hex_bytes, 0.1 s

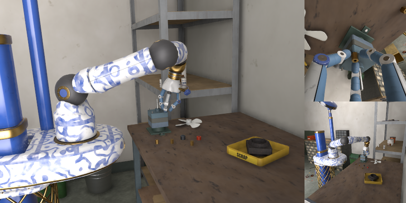R 53 303 1221, -25 96 14, -94 -20 -29, 22, tips 0 -19 146, 17 9 147, -17 10 147. Base. Camera 420, -1 21 98, 100 5 0

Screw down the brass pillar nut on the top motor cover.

800800800800800800E6C8008268007E67F380081A7F3800800800800
